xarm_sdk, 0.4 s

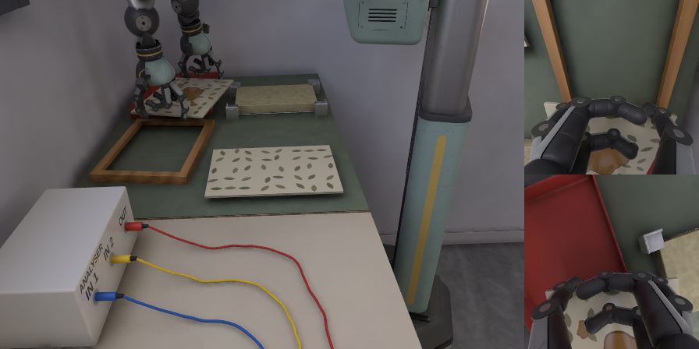R 584 -60 78, -1 -23 -97, -100 -6 2, 90, tips 0 -54 145, 23 -22 97, 0 53 147, -23 -22 97. L 562 230 77, -2 -6 -100, 99 10 -3, 90, tips 0 55 145, 23 22 98, 0 -52 147, -23 22 98. Base. Camera 4 1105 497, 28 -81 -52, -95 -30 -4
right.set_servo_cartesian([584.3, -60.1, 77.8, 178.6, -13.3, -86.5])
right.set_gripper_position(606)
right.move_thumb(0.0, -54.4, 145.2)
right.move_index(23.0, -21.7, 97.4)
right.move_middle(0.0, 53.2, 146.9)
right.move_ring(-23.0, -21.7, 97.4)
left.set_servo_cartesian([561.8, 230.3, 76.7, -178.2, 3.6, 95.6])
left.set_gripper_position(604)
left.move_thumb(0.0, 55.3, 144.9)
left.move_index(23.0, 21.5, 97.5)
left.move_middle(0.0, -51.9, 146.9)
left.move_ring(-23.0, 21.5, 97.5)
base.move(0.0, 0.0, 0.0)

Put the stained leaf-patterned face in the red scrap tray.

right.set_servo_cartesian([580.6, -48.5, 81.1, 178.8, -12.2, -86.6])
right.set_gripper_position(607)
right.move_thumb(0.0, -54.3, 144.4)
right.move_index(23.0, -21.8, 97.2)
right.move_middle(0.0, 53.4, 146.6)
right.move_ring(-23.0, -21.8, 97.2)
left.set_servo_cartesian([560.6, 219.1, 80.8, -178.5, 4.5, 95.1])
left.set_gripper_position(605)
left.move_thumb(0.0, 54.4, 145.0)
left.move_index(23.0, 21.4, 97.5)
left.move_middle(0.0, -53.0, 146.9)
left.move_ring(-23.0, 21.4, 97.4)
base.move(15.5, -1.4, 2.3)
